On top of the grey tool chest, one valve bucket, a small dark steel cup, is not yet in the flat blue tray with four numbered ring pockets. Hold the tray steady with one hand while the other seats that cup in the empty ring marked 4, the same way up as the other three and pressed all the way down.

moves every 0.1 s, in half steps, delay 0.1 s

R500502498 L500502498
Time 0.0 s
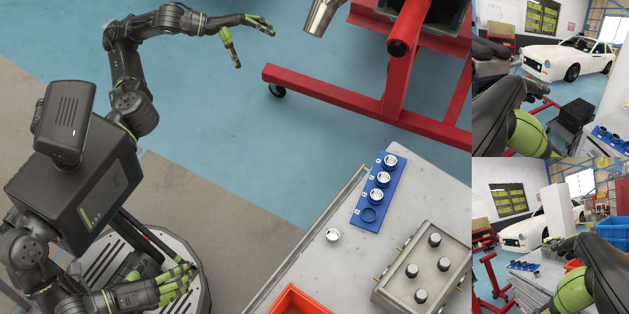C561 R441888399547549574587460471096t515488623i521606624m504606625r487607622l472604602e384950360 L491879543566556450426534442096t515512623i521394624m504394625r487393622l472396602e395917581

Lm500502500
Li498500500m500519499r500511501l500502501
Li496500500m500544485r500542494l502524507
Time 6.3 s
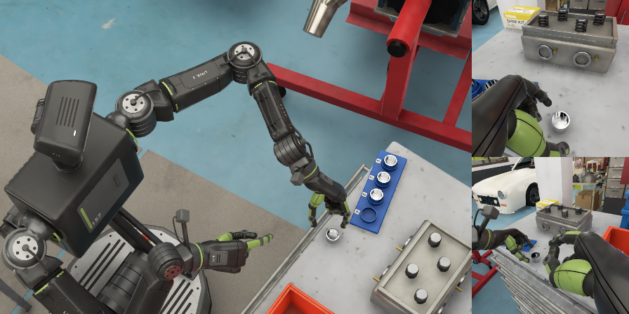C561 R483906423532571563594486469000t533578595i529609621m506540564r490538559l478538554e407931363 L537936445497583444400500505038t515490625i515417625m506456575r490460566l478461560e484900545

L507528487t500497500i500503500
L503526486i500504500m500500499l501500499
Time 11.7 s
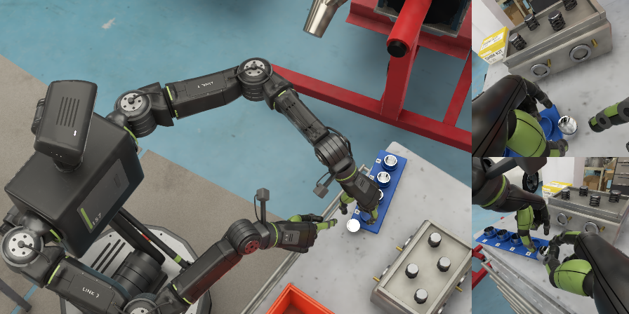C561 R522928442526575560594493468000t533578595i529609621m506540564r490538559l478538554e425917380 L554932448493599490410498544033t515486624i516420625m507456574r490459566l478461560e491893527

L491514494504500499500
L495520497
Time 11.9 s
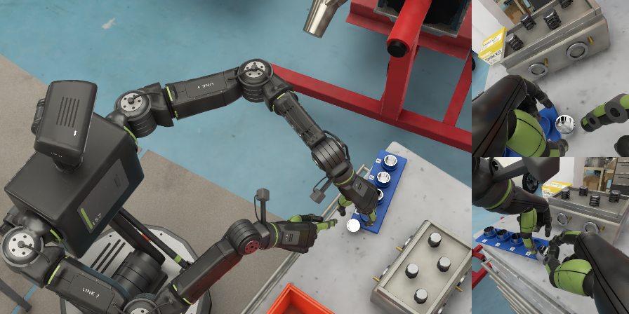C561 R522928442526575560594493468000t533578595i529609621m506540564r490538559l478538554e425917380 L553933447494600493410498544033t515486624i516420625m507456574r490459566l478461560e491893525

L496524499e500504502
L496526499e500502502
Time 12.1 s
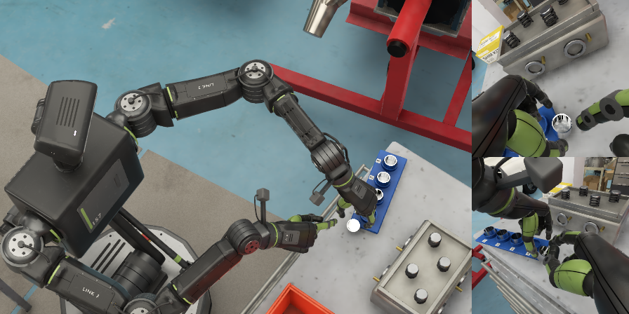C561 R522928442526575560594493468000t533578595i529609621m506540564r490538559l478538554e425917380 L553936447494600493410498544033t515486624i516420625m507456574r490459566l478461560e491894525

L496524499t500498500i500501500
L496522499t500499500
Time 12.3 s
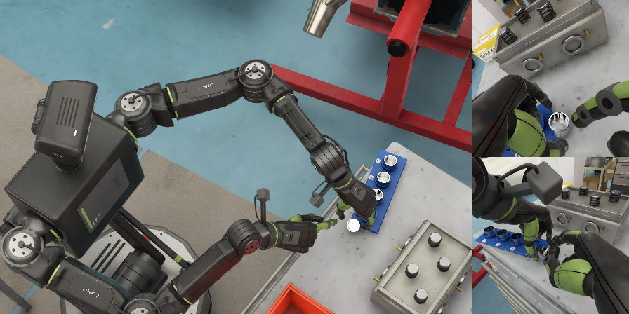C561 R522928442526575560594493468000t533578595i529609621m506540564r490538559l478538554e425917380 L553939447494600493410498544033t515486624i516420625m507456574r490459566l478461560e491894526

L498518500
L498512500
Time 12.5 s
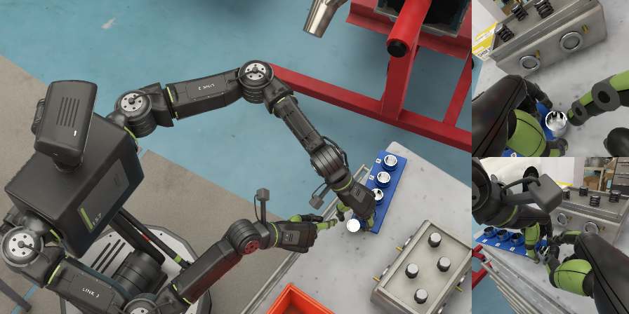C561 R522928442526575560594493468000t533578595i529609621m506540564r490538559l478538554e425917380 L553941447494600493410498544031t515485624i516421625m507456574r490459566l478461560e491895526

hold
hold
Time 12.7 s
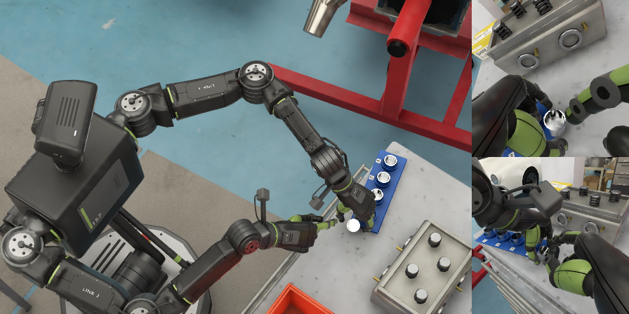C561 R522928442526575560594493468000t533578595i529609621m506540564r490538559l478538554e425917380 L553942447494600493410498544031t515485624i516421625m507456574r490459566l478461560e491895526

Lt500499500
L496496499t500495500i500505500
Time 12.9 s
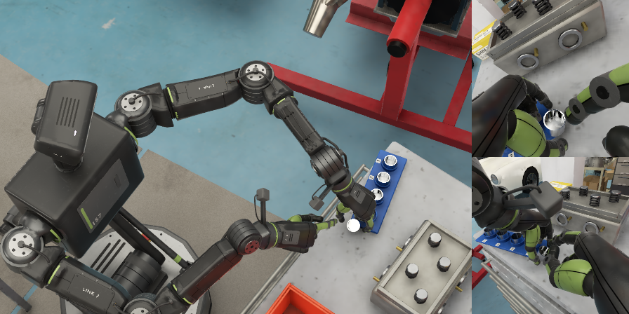C561 R522928442526575560594493468000t533578595i529609621m506540564r490538559l478538554e425917380 L553942447494600493410498544031t515485624i516421625m507456574r490459566l478461560e491895526

L496494497
L496496497t500496500
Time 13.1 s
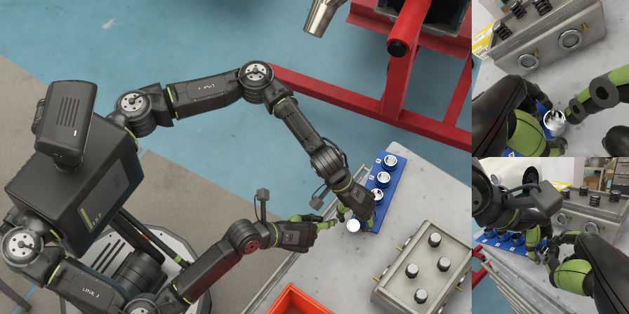C561 R522928442526575560594493468000t533578595i529609621m506540564r490538559l478538554e425917380 L553941447494600493410498544028t515482624i516424625m507456574r490459566l478461560e491895526

Lt500496500i500504500
Li499504500
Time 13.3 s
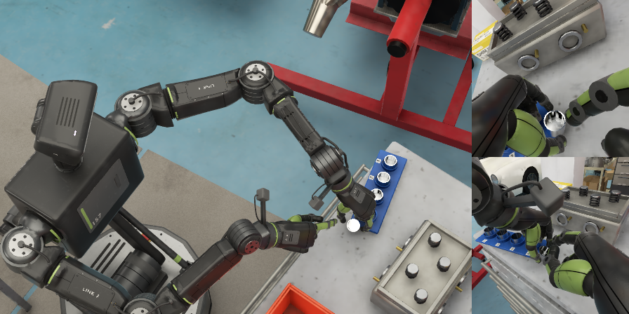C561 R522928442526575560594493468000t533578595i529609621m506540564r490538559l478538554e425917380 L552941447494600493410498544024t515480624i516426625m507456574r490459566l478461560e491895526

Lt499496500i499504500
Lt500496500i500504500
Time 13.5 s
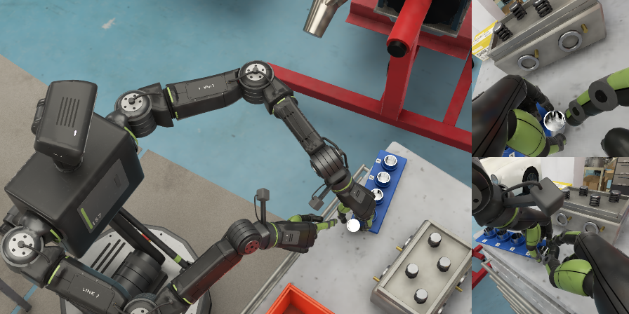C561 R522928442526575560594493468000t533578595i529609621m506540564r490538559l478538554e425917380 L552941447494600493410498544021t515478624i515429625m507456574r490459566l478461560e491895526

Lt500496500i500505500
Lt500495500i500502500
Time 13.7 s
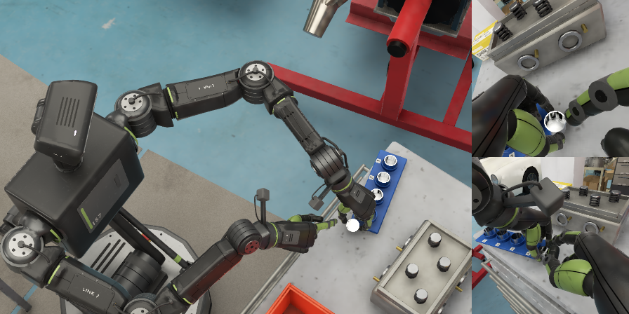C561 R522928442526575560594493468000t533578595i529609621m506540564r490538559l478538554e425917380 L552941447494600493410498544018t515476625i515430625m507456574r490459566l478461560e491895526

Lt500497499i500503499r500500499
Lt500493498i501508498m500500498r500500497l501500498
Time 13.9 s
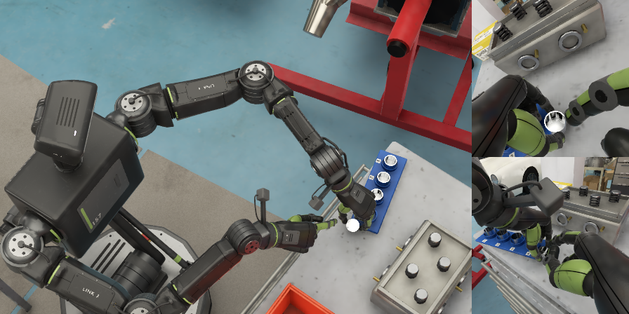C561 R522928442526575560594493468000t533578595i529609621m506540564r490538559l478538554e425917380 L552941447494600493410498544017t515475625i515430626m507456574r490459566l478461560e491895526

L498498500498500500500t501489497i502512497m500500497
L500488502489500504500m500500497r500500497l501499497
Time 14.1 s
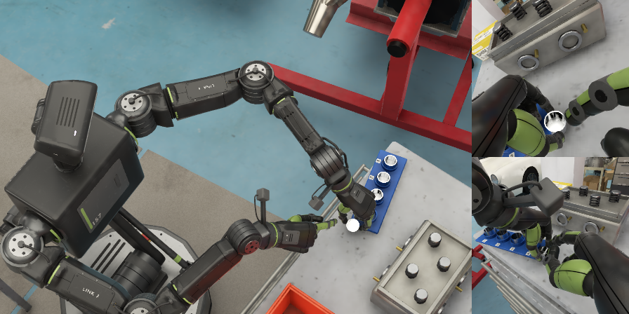C561 R522928442526575560594493468000t533578595i529609621m506540564r490538559l478538554e425917380 L552941447494600493410498544016t515475624i515431625m507456573r490459564l479461559e491895526

L501478504480500508500m500500497r500500497
L504472509475500511500m500500497l501500497
